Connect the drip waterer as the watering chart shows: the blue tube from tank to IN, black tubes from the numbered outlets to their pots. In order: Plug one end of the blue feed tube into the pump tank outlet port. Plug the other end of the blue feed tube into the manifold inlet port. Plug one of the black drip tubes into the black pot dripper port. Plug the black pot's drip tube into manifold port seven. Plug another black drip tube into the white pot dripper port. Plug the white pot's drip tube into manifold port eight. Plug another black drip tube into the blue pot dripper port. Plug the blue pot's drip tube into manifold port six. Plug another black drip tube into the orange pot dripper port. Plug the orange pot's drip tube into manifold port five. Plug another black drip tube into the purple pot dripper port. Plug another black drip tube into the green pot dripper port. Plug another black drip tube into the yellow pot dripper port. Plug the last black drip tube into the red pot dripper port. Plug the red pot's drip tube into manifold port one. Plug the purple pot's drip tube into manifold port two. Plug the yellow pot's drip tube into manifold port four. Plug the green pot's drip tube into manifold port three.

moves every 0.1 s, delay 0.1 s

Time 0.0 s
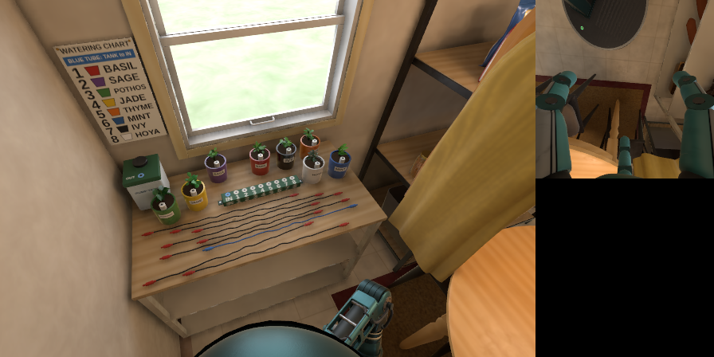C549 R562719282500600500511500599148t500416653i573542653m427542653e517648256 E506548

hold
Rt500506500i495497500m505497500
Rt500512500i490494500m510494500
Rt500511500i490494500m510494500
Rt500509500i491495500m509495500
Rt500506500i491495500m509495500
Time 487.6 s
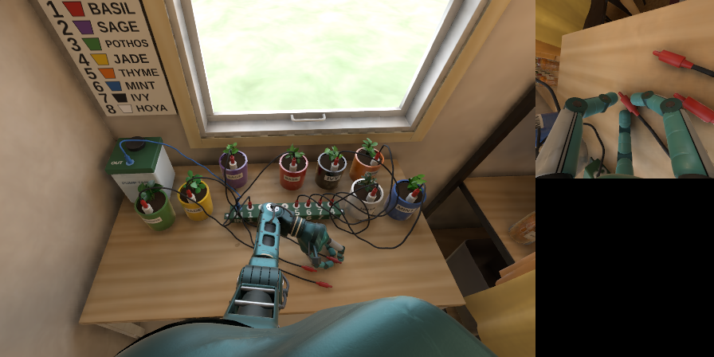C552 R552694327565572475433569527021t500480653i516509651m484509652e498636287 E460552

Rt500505500i498499501m503498501
Rt500505500i502501501m498501501
Ri501501501m499500501
Rt500508495i490494494m511494493
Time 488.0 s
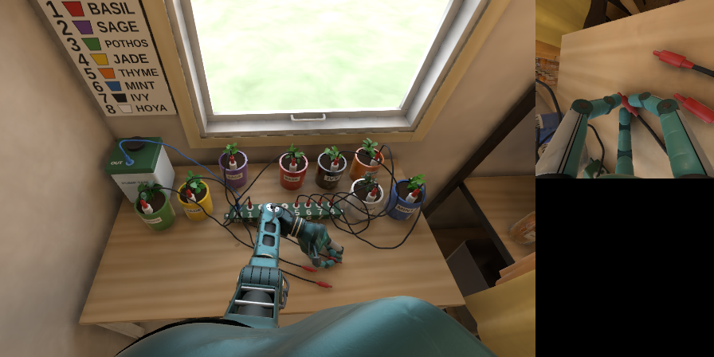C552 R552694326565572475433569527013t500487653i513508652m487507652e498636287 E460552

Rt500520487i475486483m526485482
Rt500528479i464479468m537479467
Rt500522484i464479467m536479466
Rt500518487i464479466
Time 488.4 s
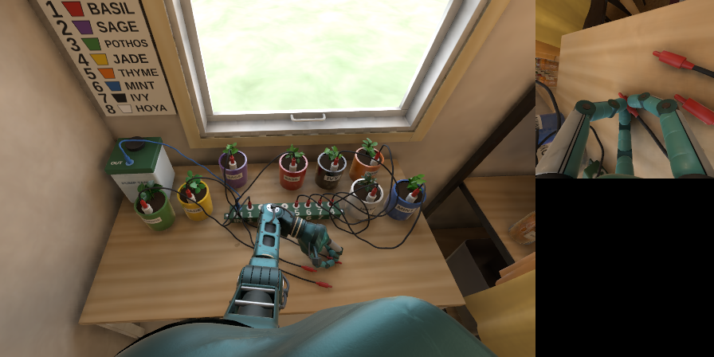C552 R552694326565572475433570527003t500496647i512507650m490506650e498636287 E460552

Rt500515490m536480466
Rt500513491i464480466m536480465
Rt500512492i464481466m536480465
Rt500497499
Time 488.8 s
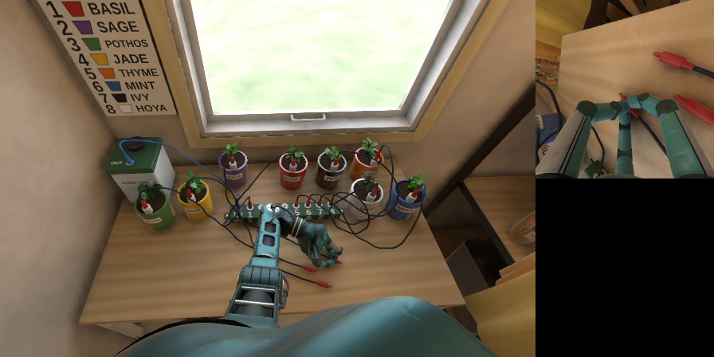C552 R553694326565572474433570527000t500499645i511506650m490506650e498636287 E460552

Rt500492500
Rt500489500
Rt500497500
Rt500502500
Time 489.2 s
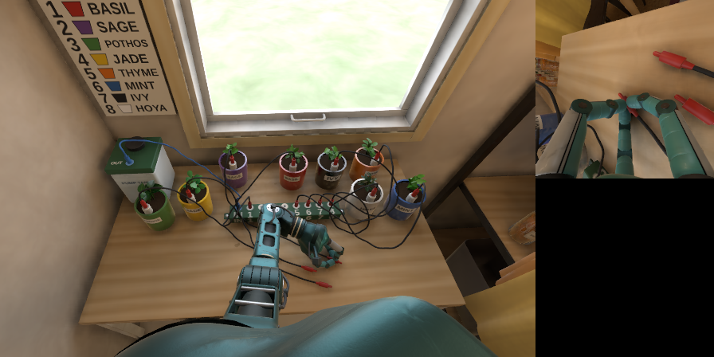C552 R552694326565572474433569527004t500492645i511506650m490505650e498636287 E460552

Rt500505500
hold
hold
hold
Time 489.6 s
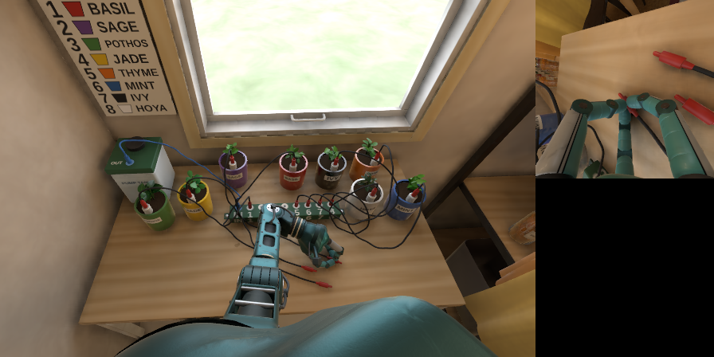C552 R553694326565572475433569527003t500495645i511506650m490506650e498636287 E460552

hold
R500498500
R499492500
R498481501
R495472503502500500500
R493464505507500502500
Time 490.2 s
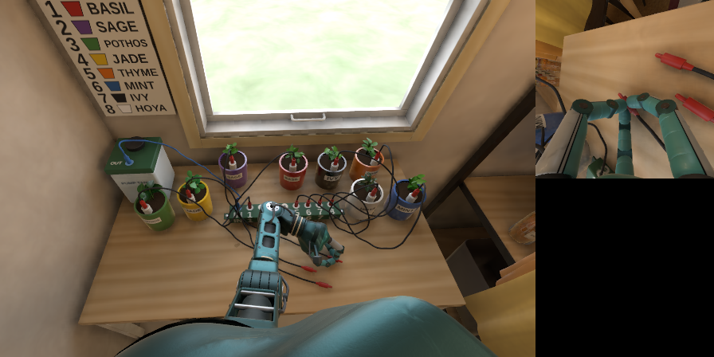C552 R552691326564572474433569526003t500495645i511506650m491505650e497637284 E460552

R492459508512500504500
R490457511517500505500
R488458513521499507500
R485463515525497510500
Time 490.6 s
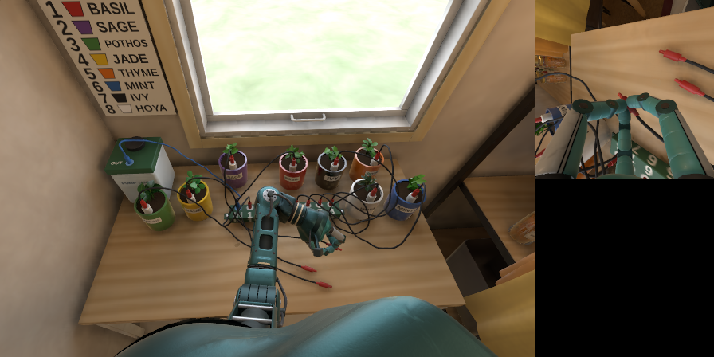C552 R549675330560579487429560537003t500495645i511506650m491505650e496641278 E460552

R483469516527495512500
R480475517527495513500
R478480517528495515500
R476486517528496517500
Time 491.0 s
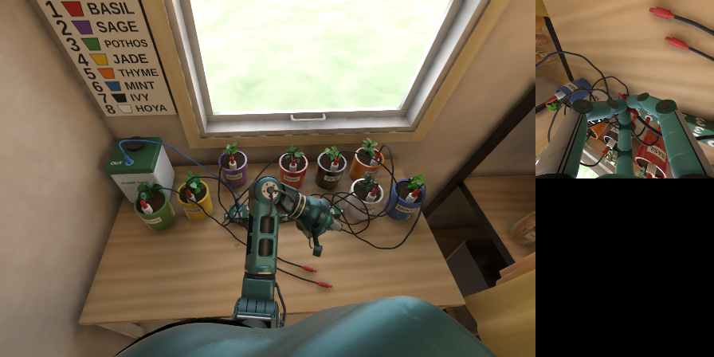C552 R541661337546586522419531550003t500495645i511506650m491505650e496643273 E460552

R474490517527497519500
R471494517525498521500
R470496517523500523500
R469500517519502526500
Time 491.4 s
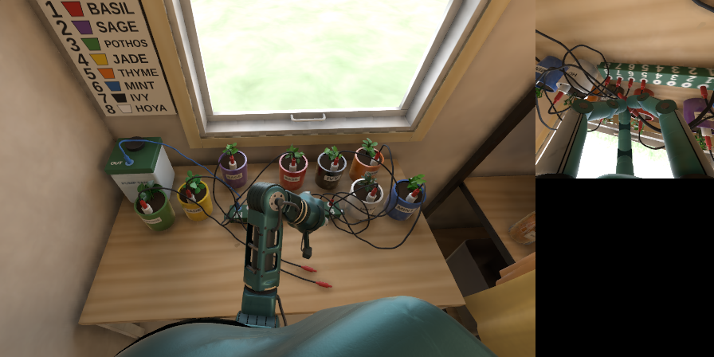C552 R529656346522580556414488550003t500495645i511506650m491505650e496645267 E460552

R468503517517504527500
R467508518513506528500
R467512518509508530500
R468518520503510530500
